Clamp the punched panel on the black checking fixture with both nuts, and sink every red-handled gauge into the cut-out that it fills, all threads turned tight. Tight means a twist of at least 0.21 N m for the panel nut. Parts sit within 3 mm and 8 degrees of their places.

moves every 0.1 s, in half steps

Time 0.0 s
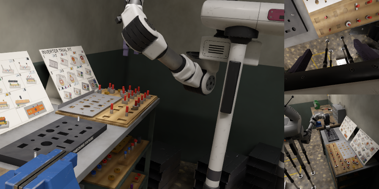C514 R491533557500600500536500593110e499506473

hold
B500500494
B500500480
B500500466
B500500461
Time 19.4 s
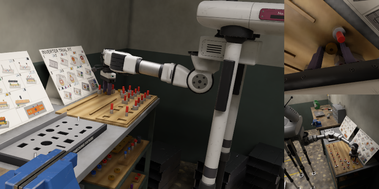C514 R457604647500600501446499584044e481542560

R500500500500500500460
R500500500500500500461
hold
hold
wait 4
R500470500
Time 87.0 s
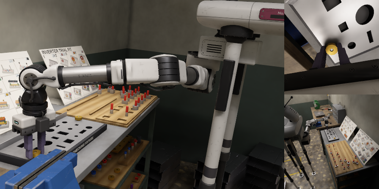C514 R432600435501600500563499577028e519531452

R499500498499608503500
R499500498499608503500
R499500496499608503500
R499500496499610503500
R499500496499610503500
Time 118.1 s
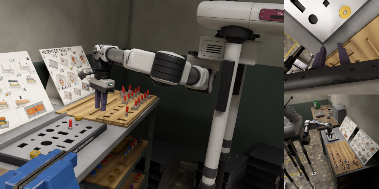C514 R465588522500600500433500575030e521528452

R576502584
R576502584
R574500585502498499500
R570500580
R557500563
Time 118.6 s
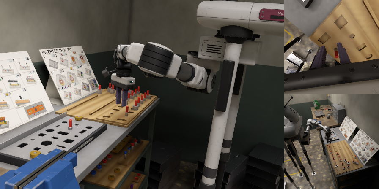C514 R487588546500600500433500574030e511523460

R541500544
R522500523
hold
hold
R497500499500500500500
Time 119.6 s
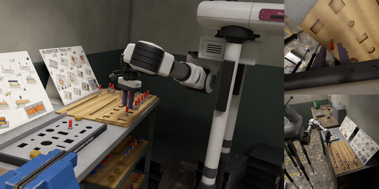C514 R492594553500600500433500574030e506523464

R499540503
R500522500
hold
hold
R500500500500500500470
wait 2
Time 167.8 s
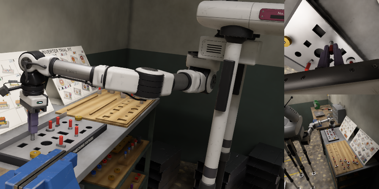C514 R419595465500600499434501575011e508543458

R500512500
R498514501
R500512500
R500510500
R500512500
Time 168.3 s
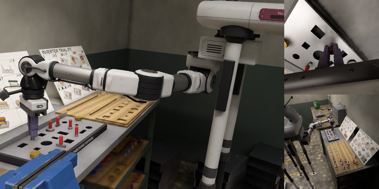C514 R419598465500600499434501575011e508544458

R500510500
hold
hold
R500500500
hold
hold
hold
R500500500500500500515
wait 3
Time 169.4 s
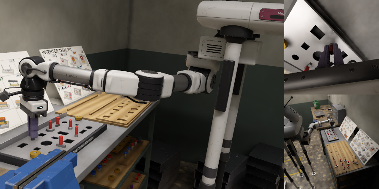C514 R419599465500600499434501575011e508544458

hold
hold
hold
hold
R500472500
R503444507
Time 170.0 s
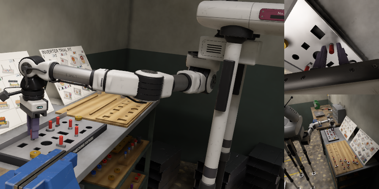C514 R419597465500600499434501575026e508543458

R523444536
R544466569
R558484587
R561494594501500497504
R562500596
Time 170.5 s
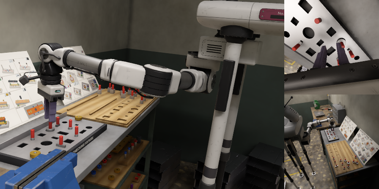C514 R429588482500600499434501575026e514539454

R562502596
R562502596
R561500594
R561500594502498499500
R562502596
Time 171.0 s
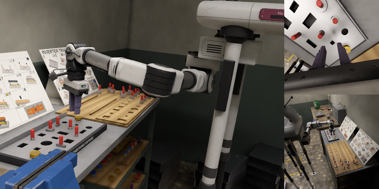C514 R445588507500600499434501575030e516538453

R562502596e483504511
R562500596
R562500596
R561500594
R561500594
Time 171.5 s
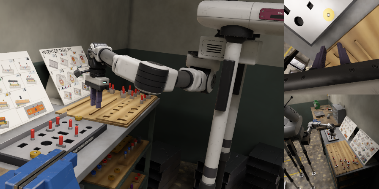C514 R461588532500600500433500575030e510537457

R561502594
R561502594
R561500594
R561500594
R561500594
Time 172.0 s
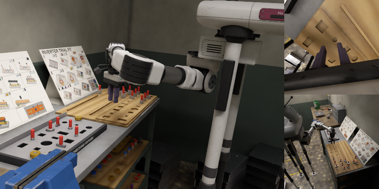C514 R477588558500600500433500575030e497533470

R561500594500498500500
R561500594
R561500594502500499500
R561500594
R559500595
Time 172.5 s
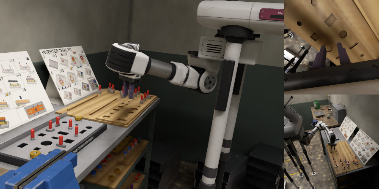C514 R492588583500600500433500574030e484529494

R559500595
R560500592e473498612
R558500587e482498606
R545500570502498499500
R532498550
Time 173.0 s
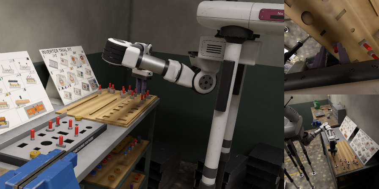C514 R507589606500600500432500574030e477527521

R517498528
hold
hold
hold
hold
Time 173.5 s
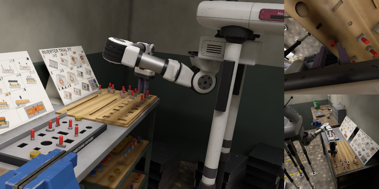C514 R509588610500600500432500573030e477527525

R499522503
R500544506
R500550504
R501540502
R500522500
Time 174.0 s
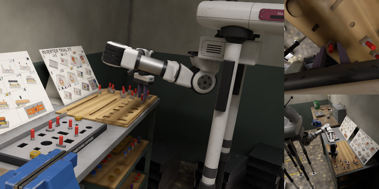C514 R509597611500600500432500574030e476531527

hold
hold
R500500500500500500470
hold
hold
hold
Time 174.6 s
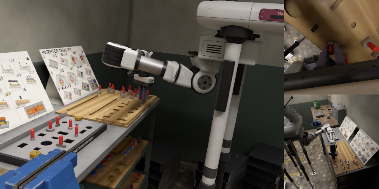C514 R509598610500600500432500574012e476531527

hold
hold
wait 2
R500468500
R497436497
R485420478
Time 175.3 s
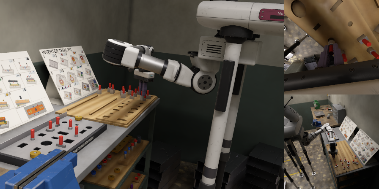C514 R508590610500600500432500574011e477528526

R468428457
R448454434
R435484418
R431498411498502501500
R430500409
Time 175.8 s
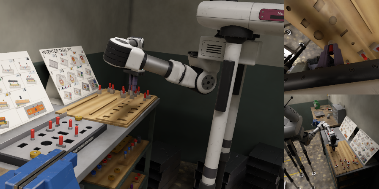C514 R494582590500600500433500574011e481526504

R430500409
R430500409
R428500410
R428500410
R430500409
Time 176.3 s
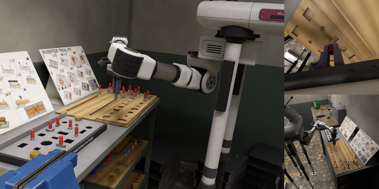C514 R475582566500600500433500574011e491531480

R430498409
R428498410
R430500409497502499500
R430500409
R429498412
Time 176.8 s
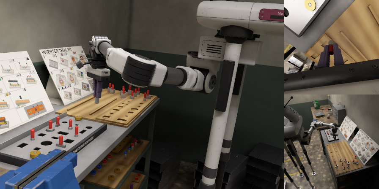C514 R457582542501600499434501575011e501535466

R429498412
R430500409
R430500409
R431502411
R435518418
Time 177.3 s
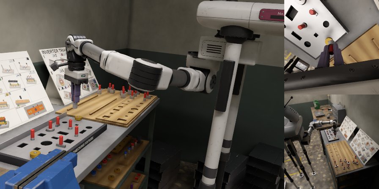C514 R438582518501600499434501575011e506536461

R445534431
R467546459
R489548487
R498530501
hold
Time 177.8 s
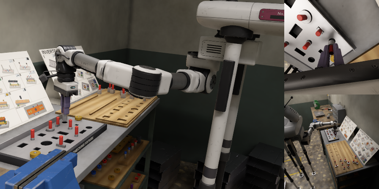C514 R433592510501600499434501575011e506541460

R501500502
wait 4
R498502501
R499506503
R499510503
R500510500
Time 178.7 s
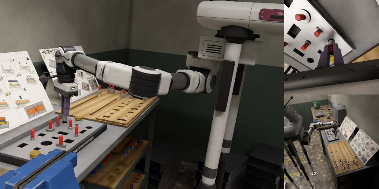C514 R433593511501600499434501575011e506542460

R500510500
R500512500
R500512500
R500512500
R500512500
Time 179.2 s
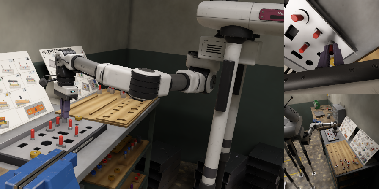C514 R433596511501600499434501575011e506544460

R500510500
R500510500
R500510500
R500510500
hold
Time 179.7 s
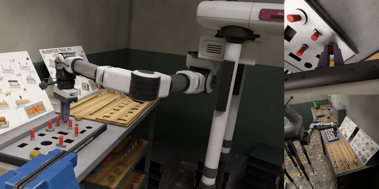C514 R433599511501600499434501575011e506545460

hold
R500500500
hold
hold
hold
R500500500500500500515
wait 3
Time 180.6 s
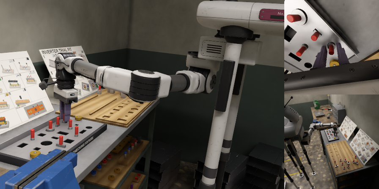C514 R433599511501600499434501575026e506545460

hold
hold
R500470500
R505444507
R521444537
R539466571
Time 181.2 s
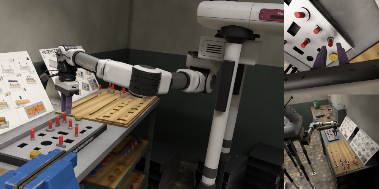C514 R434591514501600499434501575026e506541460

R549484592
R553494597502500499504
R554500599
R553500597
R553500597
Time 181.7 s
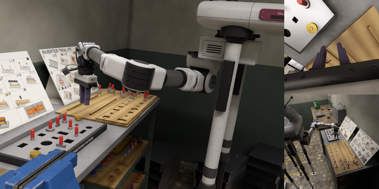C514 R448588539501600500434501575030e500538467

R554500599
R554500599
R554500599
R552500598e459502559
R553500597
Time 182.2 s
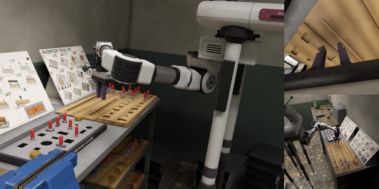C514 R462588565500600499434501575030e489536480

R554500599
R554500599500498500500
R554500599
R553500597
R553500597502500499500
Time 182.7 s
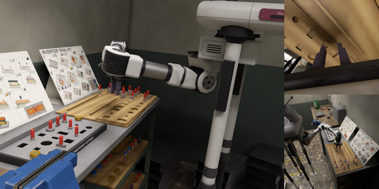C514 R476588592500600499433501574030e479534502

R552500598
R552500600
R554500599
R553500597
R549498592
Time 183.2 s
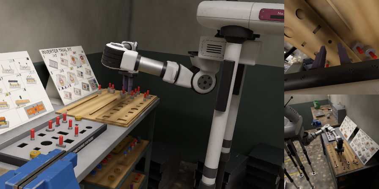C514 R489588618501600499433501574030e476532529

R540498574
R529500553
R515500526
hold
hold
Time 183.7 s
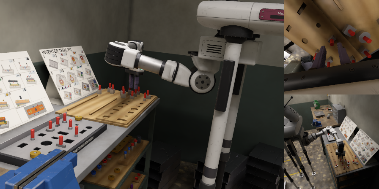C514 R496588630500600500433501574030e477532542

hold
R498522501503500501500
R496544501
R497550499
R500540500
